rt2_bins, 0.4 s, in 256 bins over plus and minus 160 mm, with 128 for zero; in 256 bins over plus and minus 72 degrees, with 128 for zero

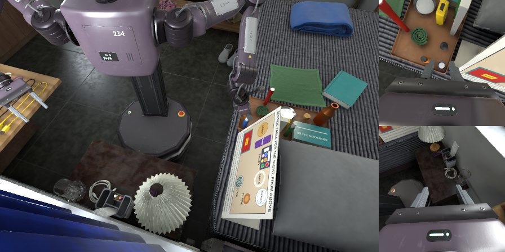R 307 -324 355, 40 58 -71, 82 -57 0, 70. L 164 549 180, 0 47 -88, 100 0 0, 38. Base. Camera 717 295 973, -51 -3 -86, -4 100 -1

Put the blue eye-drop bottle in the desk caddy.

0 128 128 128 128 128 128 94 128 128 113 128 128 128 166 128 128 128
